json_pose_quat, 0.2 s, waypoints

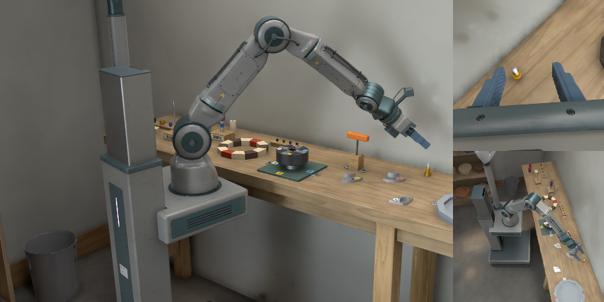R 642 -392 129, 63 -40 -67, -53 -85 1, 59. Base. Camera -892 -1448 720, 57 76 -32, 79 -61 -4
{"arm": {"position": [0.642, -0.392, 0.129], "rotation": [0.118, 0.879, -0.249, 0.390], "gripper": 0.059}, "base": [0.000, 0.000, 0.000]}

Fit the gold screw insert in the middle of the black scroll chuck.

{"arm": {"position": [0.675, -0.405, 0.098], "rotation": [0.116, 0.878, -0.246, 0.394]}}
